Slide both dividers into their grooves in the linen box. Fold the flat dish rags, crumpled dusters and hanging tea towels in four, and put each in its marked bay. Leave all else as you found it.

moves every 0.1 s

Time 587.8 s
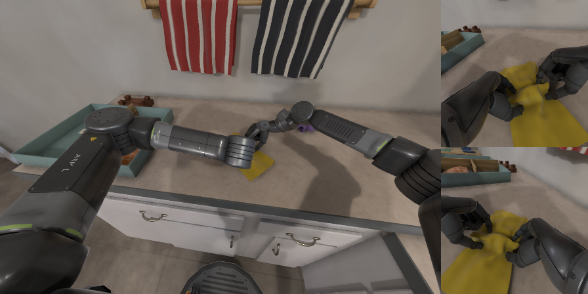C544 R531608359461587471439500579019t516523624i516570626m506545573r490540566l479539559e607564290 L516608347536589527561500421020t517477624i515429625m507456572r490460565l478461560e437559322 E508542

Rt498499500 Lt498495499i500502500m499500502l501500500
R500505499t499505499i500497499 Lt499486497i501512498m500500499r500499498l501500498
Rt499512498i500491498m500500498r500501498l500500498 Lt500478494i502519495m500500497r500500497
Rt500517496i501485496m500500497r500500497l501500497 L499503499t500481495i502518495l501500497
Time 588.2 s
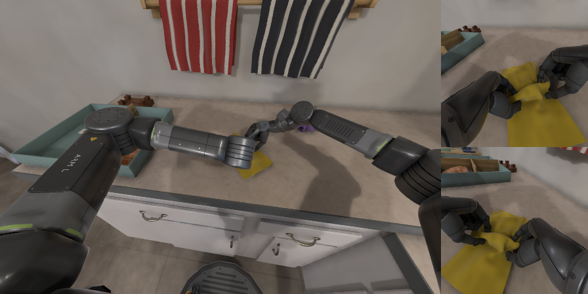C544 R531608359461587470439500579011t517528624i516564624m506544573r490540565l478539558e607564289 L515609347535590527561500421000t517462621i517442622m506456571r490460563l479461558e437559322 E508542

Rt500521494i502482494m500500497 L499502499t500487496i502512496m500500497r500500497
Rt500517495i502485495m500500497r500500497l501501497 L500502499t500491497i501509497m500500497r500500497l501500497
R500502498t499510497i501492497m500500497r500500497 Lt500491497i501509498m500500497
Rt499506498i501495499m500500497l500500498 Lt500492498i501507498m500500497r500500497l500500498
